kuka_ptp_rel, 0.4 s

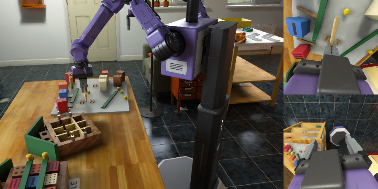R joints 144 36 41 88 100 101 -142, 530 -244 278, 0 0 -100, -62 -79 0, 94. L joints 144 -3 -25 112 39 -45 -71, 443 386 78, 0 0 -100, -66 -75 0, 6. Torso joints 739. Base. Camera -406 1239 596, 47 -78 -42, -86 -52 0

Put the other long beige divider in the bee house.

R: PTP_REL {A1 -0.12, A2 -0.18, A3 0.05, A4 -0.17, A5 0.04, A6 0.02, A7 -0.01}
L: PTP_REL {A1 6.08, A2 3.37, A3 -10.14, A4 0.36, A5 -2.14, A6 -6.83, A7 -2.42}
L: GRIP(3.8)
